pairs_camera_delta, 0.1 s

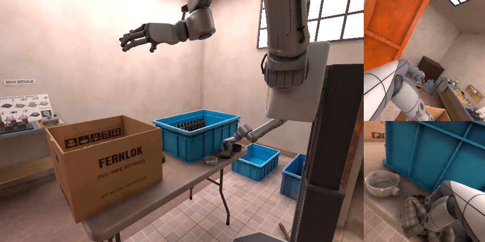R 313 246 1322, -15 99 6, -80 -15 58, 0, tips 17 39 135, 28 52 135, 7 53 136, -11 47 60. L -154 -273 647, -72 21 66, 65 -12 75, 104, tips 9 10 133, 25 -112 135, 7 -113 135, -11 -113 131. Base. Camera 612, -1 -96 -26

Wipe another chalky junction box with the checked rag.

R: position x=-12 y=+6 z=+17 rotation rx=-0.2 ry=+0.1 rz=-0.1 thumb thumb_x=+5 thumb_y=+38 thumb_z=-18 index index_x=-8 index_y=-17 index_z=-8 middle middle_x=-2 middle_y=-19 middle_z=-11 ring ring_x=+0 ring_y=+0 ring_z=+0 | L: position x=+3 y=-1 z=-1 rotation rx=+0.0 ry=+0.0 rz=+0.1 | base forward=+0 left=+0 turn_left=+0.0
